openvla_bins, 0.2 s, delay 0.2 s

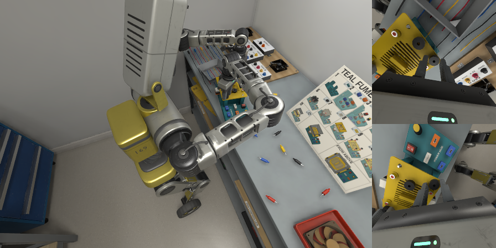R 210 -150 896, 10 55 83, -66 66 -35, 30. L 279 -290 979, 11 55 83, 67 -66 35, 30. Base. Camera 1640, -10 -55 -83

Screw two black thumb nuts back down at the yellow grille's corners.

128 128 128 137 174 197 0 128 128 128 137 173 197 0 128 128 128
